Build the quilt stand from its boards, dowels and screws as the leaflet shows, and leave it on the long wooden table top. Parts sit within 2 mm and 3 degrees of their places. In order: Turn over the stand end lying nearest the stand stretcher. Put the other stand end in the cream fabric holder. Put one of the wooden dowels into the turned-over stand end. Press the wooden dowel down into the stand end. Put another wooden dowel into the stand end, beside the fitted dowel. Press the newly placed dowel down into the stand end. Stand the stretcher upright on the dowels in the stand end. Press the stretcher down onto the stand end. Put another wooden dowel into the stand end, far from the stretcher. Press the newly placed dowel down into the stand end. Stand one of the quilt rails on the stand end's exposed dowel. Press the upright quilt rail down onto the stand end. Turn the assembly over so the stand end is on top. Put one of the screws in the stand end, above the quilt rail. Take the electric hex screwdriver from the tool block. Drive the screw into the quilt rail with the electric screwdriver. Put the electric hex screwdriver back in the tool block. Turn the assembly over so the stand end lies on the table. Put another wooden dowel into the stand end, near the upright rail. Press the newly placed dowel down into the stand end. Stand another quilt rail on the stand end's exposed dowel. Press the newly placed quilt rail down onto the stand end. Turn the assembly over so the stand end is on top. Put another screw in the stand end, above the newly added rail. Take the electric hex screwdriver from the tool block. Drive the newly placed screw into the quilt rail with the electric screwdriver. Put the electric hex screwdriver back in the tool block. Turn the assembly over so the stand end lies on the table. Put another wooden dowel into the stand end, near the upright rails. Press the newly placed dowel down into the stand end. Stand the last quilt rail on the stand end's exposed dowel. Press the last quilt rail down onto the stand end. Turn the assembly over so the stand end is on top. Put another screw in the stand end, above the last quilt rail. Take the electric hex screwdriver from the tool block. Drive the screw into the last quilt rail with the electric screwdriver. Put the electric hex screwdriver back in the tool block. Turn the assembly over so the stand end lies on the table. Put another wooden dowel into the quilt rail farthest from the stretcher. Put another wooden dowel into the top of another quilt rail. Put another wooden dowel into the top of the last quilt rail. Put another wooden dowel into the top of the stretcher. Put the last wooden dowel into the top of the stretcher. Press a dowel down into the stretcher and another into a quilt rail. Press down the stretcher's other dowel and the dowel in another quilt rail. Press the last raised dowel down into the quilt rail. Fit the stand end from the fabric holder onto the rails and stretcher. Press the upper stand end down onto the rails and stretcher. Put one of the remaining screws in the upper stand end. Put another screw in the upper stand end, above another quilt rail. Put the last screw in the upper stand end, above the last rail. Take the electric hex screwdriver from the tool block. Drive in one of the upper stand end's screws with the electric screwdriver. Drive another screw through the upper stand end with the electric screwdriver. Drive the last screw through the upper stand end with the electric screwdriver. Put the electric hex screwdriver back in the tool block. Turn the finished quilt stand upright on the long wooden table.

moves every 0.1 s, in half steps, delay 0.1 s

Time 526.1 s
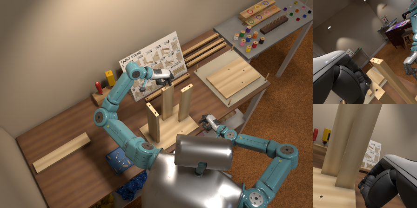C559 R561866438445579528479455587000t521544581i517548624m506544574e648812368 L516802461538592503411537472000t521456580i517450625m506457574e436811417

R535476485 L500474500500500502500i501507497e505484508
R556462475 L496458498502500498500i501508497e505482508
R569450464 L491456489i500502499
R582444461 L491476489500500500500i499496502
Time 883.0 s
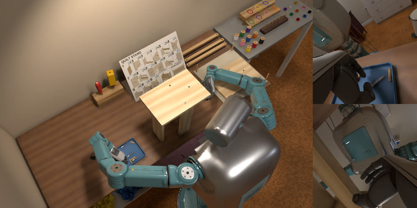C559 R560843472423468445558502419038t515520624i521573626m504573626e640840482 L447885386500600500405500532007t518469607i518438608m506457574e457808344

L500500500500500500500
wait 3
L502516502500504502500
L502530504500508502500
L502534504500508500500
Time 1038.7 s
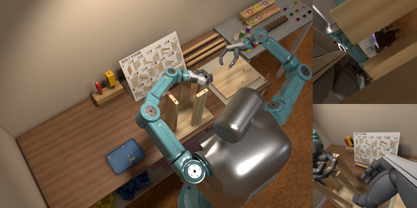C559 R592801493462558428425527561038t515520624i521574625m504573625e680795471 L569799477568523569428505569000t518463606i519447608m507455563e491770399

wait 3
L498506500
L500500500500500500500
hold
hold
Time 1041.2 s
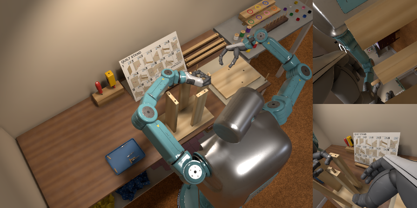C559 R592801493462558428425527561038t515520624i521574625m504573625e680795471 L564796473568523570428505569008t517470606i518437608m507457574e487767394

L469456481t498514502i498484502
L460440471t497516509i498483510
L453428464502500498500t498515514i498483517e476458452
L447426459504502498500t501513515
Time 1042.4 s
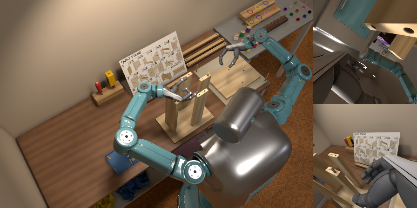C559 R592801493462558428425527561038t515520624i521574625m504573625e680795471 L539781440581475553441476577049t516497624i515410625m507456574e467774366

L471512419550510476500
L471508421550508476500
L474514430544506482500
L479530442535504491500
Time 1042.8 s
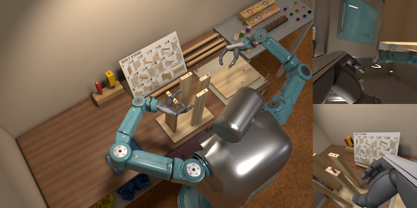C559 R592801493462558428425527561038t515520624i521574625m504573625e680795471 L532783421576445534440458568049t515497624i515410625m507456574e462785354

L481554460523504510500e496512478
L483578483512504529500e499498494
L482596496503502540500e500494500
L478602502498500544500e501494506
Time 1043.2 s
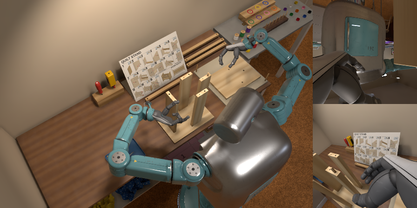C559 R592801493462558428425527561038t515520624i521574625m504573625e680795471 L529798417585456528449443565049t515497624i515410625m507456574e462786351

L470602499496500546500
L464600499496500546500
L460598499496500546500
L454596498496500546500
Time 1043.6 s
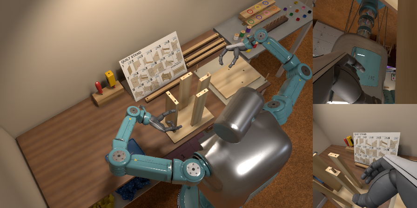C559 R591801493462558428425527561038t515520624i521574625m504573625e680795471 L523820417595486529470432566049t515497624i515410625m507456574e462786351

L448592496496500546500e501486508
L444588495494498544500
L440584493494498544500
L436580493494500544500
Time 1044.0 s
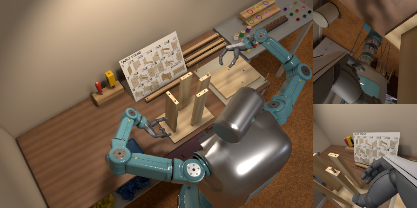C559 R592801493462558428425527561038t515520624i521574625m504573625e680795471 L511840416594517529491428569049t515497624i515410625m507456574e462784352

L431576490494500544500
L429572490494500542500
L425568488494500542500
L421564485494500542500
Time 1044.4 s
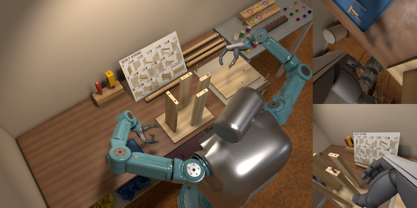C559 R592801493462558428425527561038t515520624i521574625m504573625e680795471 L496857414585545528513431571049t515497624i515410625m507456574e462784354

L417560485494500544500
L415554483494500544500
L411548482494500544500e499512494
L409544482494500544500e499516494
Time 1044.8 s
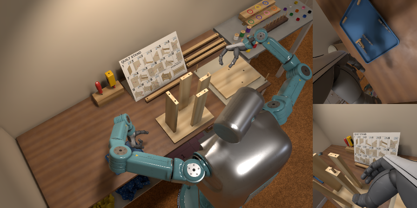C559 R592801493462558428425527561038t515520624i521574625m504573625e680795471 L477869410567570525533441574049t515497624i515410625m507456574e462785354

L405540480494502544500e500512498
L404532478494502544500e498514496
L402528478494502546500
L402522478492504545500e500512498
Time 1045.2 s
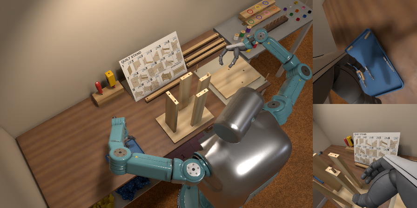C559 R592801493462558428425527561038t515520624i521574625m504573625e680795471 L456878406542588521550458576049t515497624i515410625m507456574e462788353

L407512480494504542500e500512498
L421508479495504536500
L439506485496502528500
L458502492496502520500
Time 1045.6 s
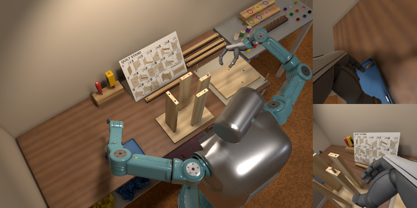C559 R592801493462558428425527561038t515520624i521574625m504573625e680795471 L438880402519597517561475575049t515497624i515410625m507456574e462790353

L476502496499502512500
L490500497
L498500498500500502500
hold
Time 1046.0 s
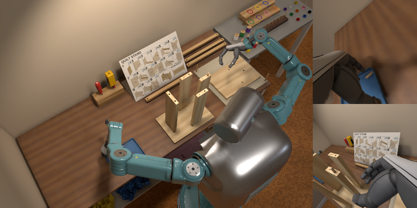C559 R592801493462558428425527561038t515520624i521574625m504573625e680795471 L434880401514598516563479575049t515497624i515410625m507456574e462790353

hold
L502510502
L504520504
L504522504
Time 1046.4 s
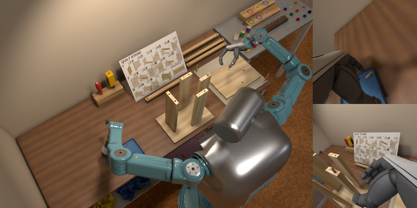C559 R592801493462558428425527561038t515520624i521574625m504573625e680795471 L435882401514598516563479575049t515497624i515410625m507456574e462791354

L502516502
L500512502
L500510502
L504506502
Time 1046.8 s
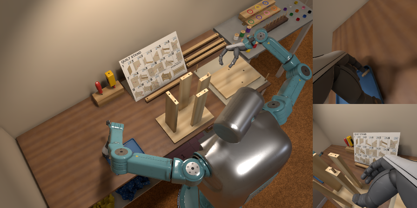C559 R592801493462558428425527561038t515520624i521574625m504573625e680795471 L435885402514598516563479575049t515497624i515410625m507456574e463792355

L505502506
L511500513
L516500519
L518500522
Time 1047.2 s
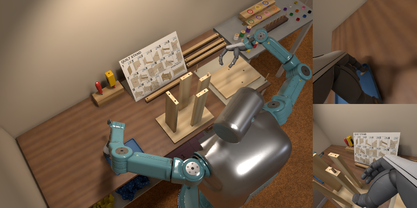C559 R592801493462558428425527561038t515520624i521574625m504573625e680795471 L437885404513598516563479575049t515497624i515409625m507456574e463793357

L520502522i501501500
L518502522
L518500522
L511496513
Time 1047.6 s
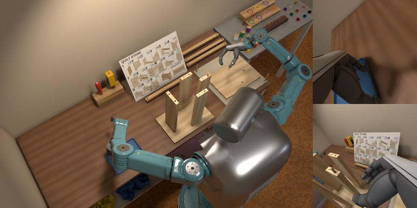C559 R592801493462558428425527561038t515520624i521574625m504573625e680795471 L441885409514598516563479575049t515497624i515410625m507456574e464793361

L504492504
L498482500
L498472498
L498464498
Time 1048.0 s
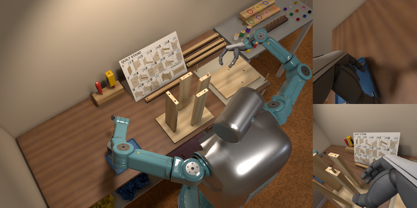C559 R591801493462558428425527561038t515520624i521574625m504573625e680795471 L441882409514598516563479575049t515497624i515410625m507456574e464791360

L498462498
L498476498
hold
hold
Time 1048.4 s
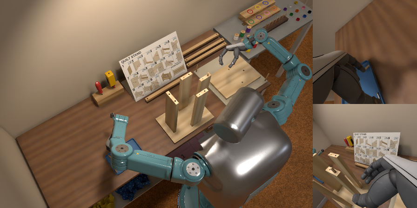C559 R592801493462558428425527561038t515520624i521574625m504573625e680795471 L441877409514598516563479575049t515497624i515410625m507456574e463789358

L500500500
hold
L498500496500502500500
L495504490500510500500
L492508481500520500500
L490510475500530500500
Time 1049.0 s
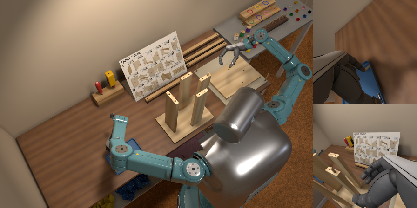C559 R592801493462558428425527561038t515520624i521574625m504573625e680795471 L440877407514598515566479572049t515497624i515410625m507456574e463789356

L488510471500532500500e494508455
L488510473500530500500
L490510477500524500500
L493508485500518500500
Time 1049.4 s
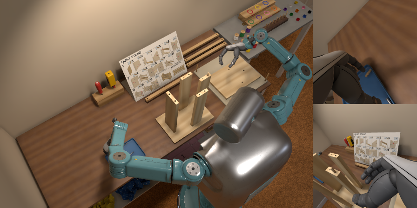C559 R592801493462558428425527561038t515520624i521574625m504573625e680795471 L438880401517598511581479554049t515497624i515410625m507456574e462790348

L497504492500510500500
hold
hold
hold
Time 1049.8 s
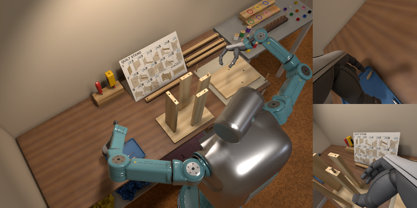C559 R592801493462558428425527561038t515520624i521574625m504573625e680795471 L437880400518598511584479551049t515497624i515410625m507456574e462790346

L500510500
L500520500
L502522500
L500516502
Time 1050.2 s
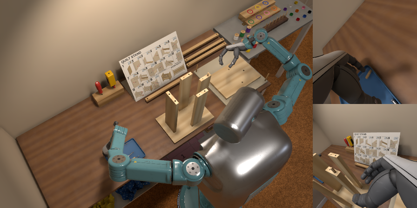C559 R592801493462558428425527561038t515520624i521574625m504573625e680795471 L438883400518598511584479551049t515497624i515410625m507456574e462791347

L500512502
L500510500
L504506502
L508502505
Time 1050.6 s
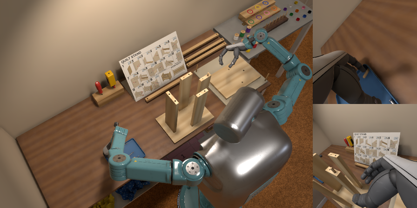C559 R592801493462558428425527561038t515520624i521574625m504573625e680795471 L438885400518598511584479551049t515497624i515410625m507456574e462792348

L515500509
L521500512
L525500514
L525500516
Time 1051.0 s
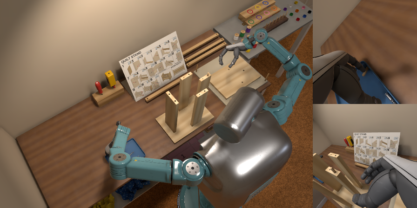C559 R592801493462558428425527561038t515520624i521574625m504573625e680795471 L442885403518598511584479551049t515497624i515410625m507456574e462792350

L525500516
L523500514
L513498507
L504492502
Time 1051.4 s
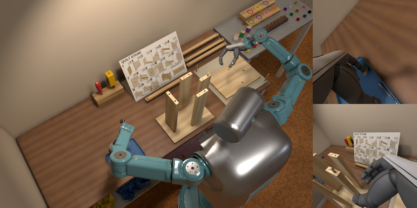C559 R592801493462558428425527561038t515520624i521574625m504573625e680795471 L446885405518598511584479551049t515497624i515410625m507456574e462793352

L500482500
L498472500
L498464498
L496462498
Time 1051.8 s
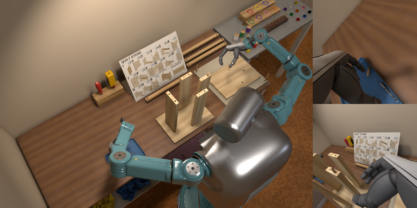C559 R592801493462558428425527561038t515520624i521574625m504573625e680795471 L446880405518598511584479551049t515497624i515410625m507456574e462790350

L498476500
L500492500
hold
hold
L502502480
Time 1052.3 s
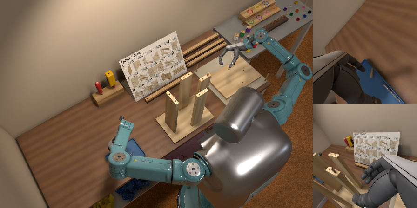C559 R592801493462558428425527561038t515520624i521574625m504573625e680795471 L446877405518598511584479551049t515497624i515410625m507456574e462789349

L506506458502496502500
L510510435502494502500
L513512421500492500500
L513512419500492498500
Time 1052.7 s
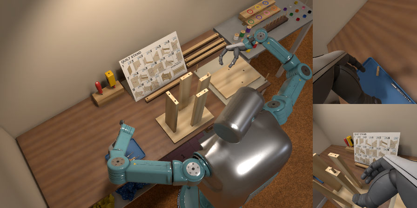C559 R592801493462558428425527561038t515520624i521574625m504573625e680795471 L447878395517598512582480553049t515497624i515410625m507456574e461789338

L510510429500492498500
L508506449
L505504466498496500500
L504504482
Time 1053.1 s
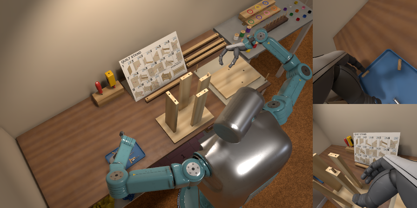C559 R592801493462558428425527561038t515520624i521574625m504573625e680795471 L449880382517598513580479557049t515497624i515410625m507456574e462790328

L501502494
hold
hold
hold
L500510502
